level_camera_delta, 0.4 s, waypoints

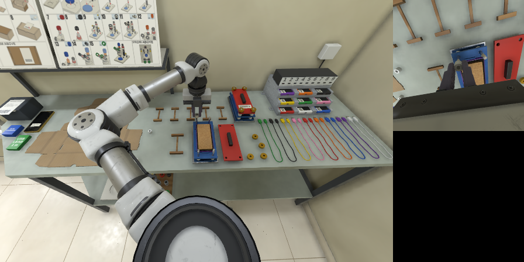R 2 461 489, 0 100 0, 100 0 3, 17. Base. Head 0 50. Camera 569, 0 77 64, 100 0 0

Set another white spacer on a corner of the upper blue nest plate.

R500506500500500500493 E501500
